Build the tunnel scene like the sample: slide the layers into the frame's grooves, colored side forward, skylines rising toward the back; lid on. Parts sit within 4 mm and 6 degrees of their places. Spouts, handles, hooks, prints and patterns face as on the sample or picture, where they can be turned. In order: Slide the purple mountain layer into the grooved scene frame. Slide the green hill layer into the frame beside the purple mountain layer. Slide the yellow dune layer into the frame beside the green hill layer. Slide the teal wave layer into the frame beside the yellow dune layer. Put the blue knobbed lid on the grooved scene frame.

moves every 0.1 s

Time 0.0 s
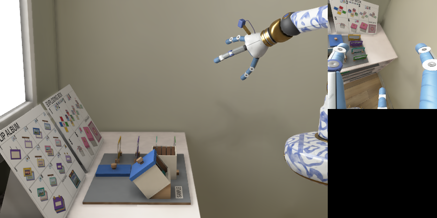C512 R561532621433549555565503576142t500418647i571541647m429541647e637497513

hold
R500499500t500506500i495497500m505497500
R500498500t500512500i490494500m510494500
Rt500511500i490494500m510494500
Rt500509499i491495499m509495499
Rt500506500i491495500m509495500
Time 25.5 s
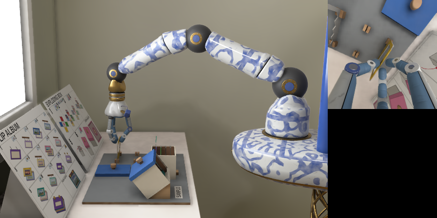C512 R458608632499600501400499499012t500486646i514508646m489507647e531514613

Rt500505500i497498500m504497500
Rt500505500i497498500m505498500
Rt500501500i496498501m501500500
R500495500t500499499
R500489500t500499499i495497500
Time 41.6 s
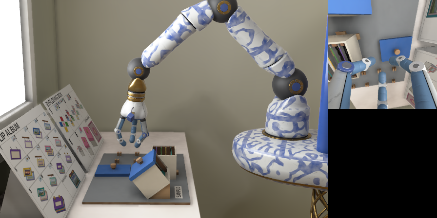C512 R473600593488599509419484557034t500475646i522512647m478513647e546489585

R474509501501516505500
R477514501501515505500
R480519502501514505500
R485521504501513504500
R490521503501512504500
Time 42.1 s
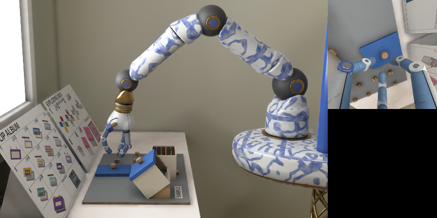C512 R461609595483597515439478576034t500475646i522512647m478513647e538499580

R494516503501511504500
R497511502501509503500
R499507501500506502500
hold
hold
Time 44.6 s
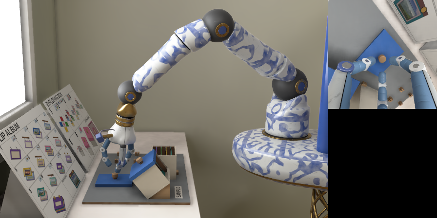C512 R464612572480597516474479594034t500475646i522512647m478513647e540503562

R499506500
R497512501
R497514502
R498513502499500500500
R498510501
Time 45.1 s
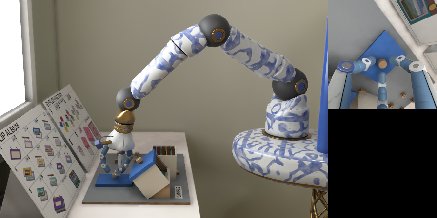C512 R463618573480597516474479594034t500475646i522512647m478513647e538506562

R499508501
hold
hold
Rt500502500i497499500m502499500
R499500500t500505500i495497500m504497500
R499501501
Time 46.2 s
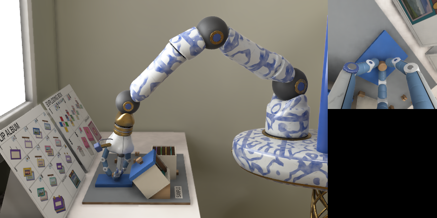C512 R462620573480597516474479594018t500483647i514508647m485509647e537508563

Rt500503499i494497497m506497497
Rt500509495i486492492m514492492
Rt500513492i479487487m520487488
Rt500514492i479488486m521488487
hold
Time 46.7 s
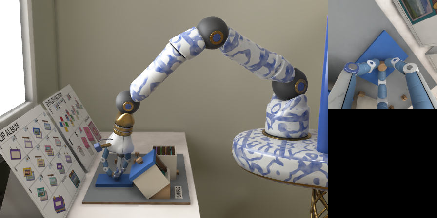C512 R462620573480597516474479594014t500485646i513507646m486508646e537508563

Ri480489487
hold
hold
R500497502
R500494504
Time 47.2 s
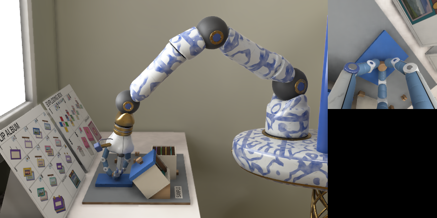C512 R462620573480597516474479594014t500485646i512507646m486508646e537508563

R500490508500497500500
R500487510500493500500
R500485513500490500500
R500482515500489500500
R501482515500488500500
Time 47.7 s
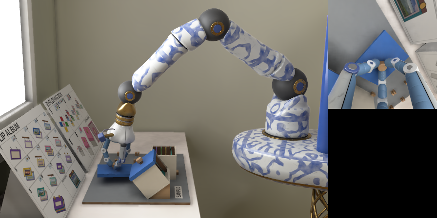C512 R462613579478597513462479590014t500485646i512507646m486508646e539501569

R501482515500487499500
R501481515500486499500
R502481516500485500500
R503482516500484500500i480490487
R505483515500483499500
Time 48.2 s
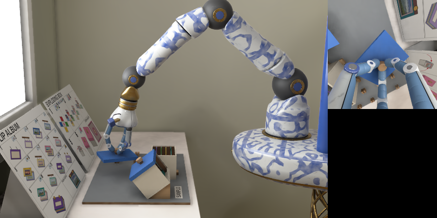C512 R463603588476597507438479576014t500485646i512507646m486508646e542493581

R507483514500483499500
R509483514500483500500
R512485514500482500500
R515487513500482500500
R517489510499482500500
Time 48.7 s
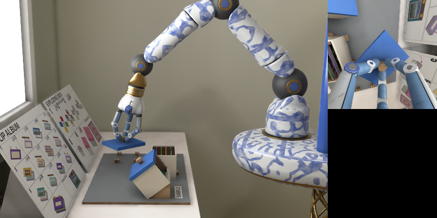C512 R469595595475597499417479551014t500485646i512507646m486508646e549486593

R520492508499482499500
R522496506500482499500
R522498504500482499500
R523500502500483499500
R523501501500483500500
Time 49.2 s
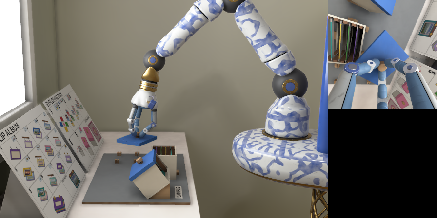C512 R481593597478597491404480520014t500485646i512507646m486508646e557481602

R523501501500484500500
R523501501500485499500
R523502501499485499500
R522502501499486499500
R520501501500487499500
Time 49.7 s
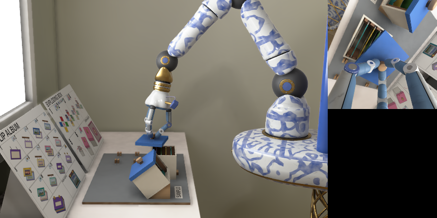C512 R494594597482597485402480492014t500485646i512507646m486508646e564477607

R517501500500488500500i480491488
R513501500500490500500
R509500500500492499500
R504500500500495499500
hold
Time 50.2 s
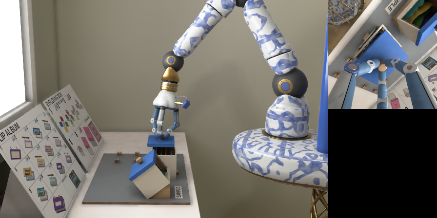C512 R500594597485597483405481476014t500485646i512507646m486508646e567476609

hold
hold
R502506493503500498500
R504513487505500496500
R504512489504500497500
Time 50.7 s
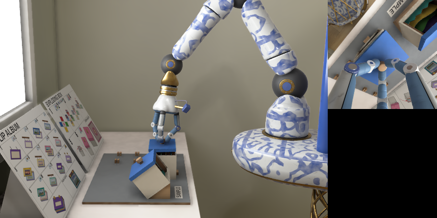C512 R501598594489598487404486474014t500485646i512507646m486508646e564477606

R503508496
R502506500
R500506500
R500506499
R500506500t500511495i485493492m516492491
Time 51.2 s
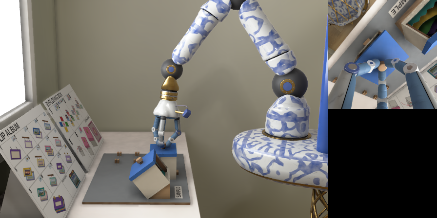C512 R502601593489599487404486474014t500485646i512507646m486508646e562479606

R500505500t500504498i495497497m506497497
R500504500t500499500i501500500m499500500
Rt500499500i501501500m499501500
Rt500499500i501501500m499501500
Rt500498500i501501500m498501500
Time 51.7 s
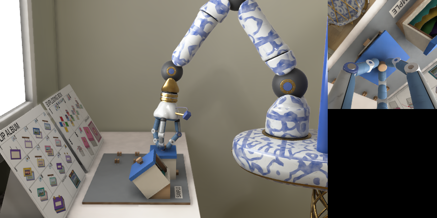C512 R502603593489599487404486474018t500483646i514508646m484509647e561479606

Rt500494500i506504500m495503500
Rt500489500i510506500m491505500
R500499500i508505500m493504500
R500498500t500491501m496502500
R500497500m499501500
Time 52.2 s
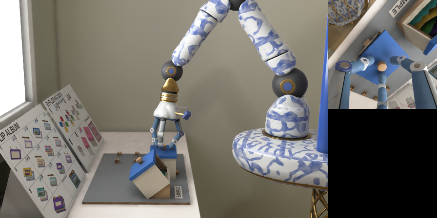C512 R502602593489599487404486474039t500471646i523513646m476513647e561479606

R501494501t500498500i502501500m499501500
R502488502t500499500i503502500m498502500
R503481503
R507474503501500503500
R514468502503501507500
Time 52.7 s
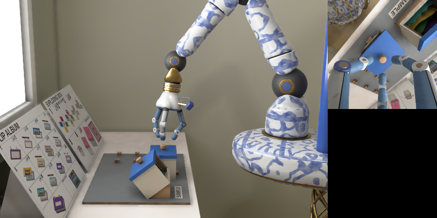C512 R504593595485598489405483474044t500470646i526515647m474515647e568475604

R521467500504501510500
R527470497505501512500
R528476497506501512500
R525483497505501512500
R518489498504500511500
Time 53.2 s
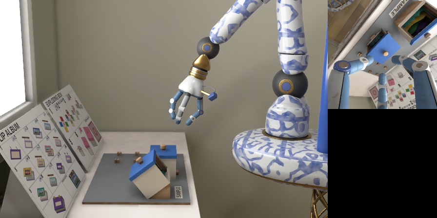C512 R517579593463593498410464474044t500470646i526515647m474515647e597466591

R512493499504500509500
R507497499503501506500
hold
R500500500
hold
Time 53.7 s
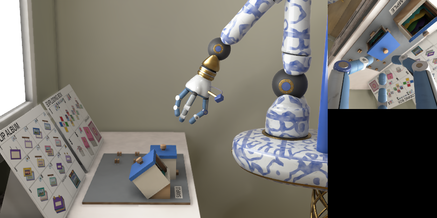C512 R519578593456590502413459473044t500470646i526515647m474515647e605465586

hold
hold
hold
hold
hold
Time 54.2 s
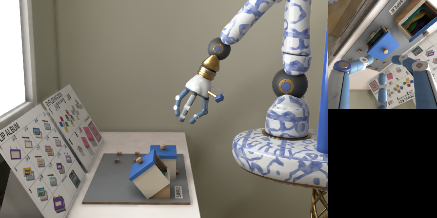C512 R519578593457590502413459473044t500470646i526515647m474515647e605465586

hold
hold
hold
hold
hold
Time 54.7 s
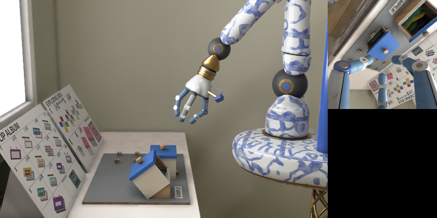C512 R519578593457590502413459473044t500470646i526515647m474515647e605465586

done
